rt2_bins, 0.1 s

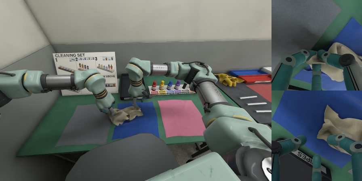R 454 -145 61, 0 -5 -100, 6 100 -5, 44, tips 0 -30 146, 26 15 147, -26 15 146. L 436 22 46, -3 -13 -99, 81 -59 5, 1, tips 0 9 146, 6 -5 145, -8 -5 144. Base. Head -17 43. Camera 105 -25 504, 70 -22 -69, -30 -96 0

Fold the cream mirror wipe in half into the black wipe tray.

0 129 129 128 125 130 120 175 128 128 128 128 128 128 128 128 128 128 128 128 125 128 127 255 128 128 128 128 128 128 128 128 128 128 128 128 128 128
